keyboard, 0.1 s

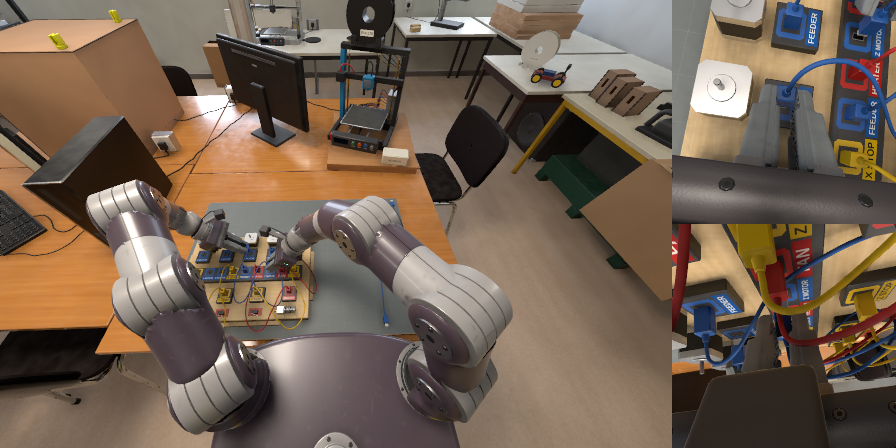R -205 672 365, -61 79 -3, 3 -1 -100, 14. L -313 672 429, 65 76 3, 3 1 -100, 14. Base. Camera 761, 0 79 62, 100 0 0

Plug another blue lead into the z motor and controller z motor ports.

R> f2 x14 L> f2 x14
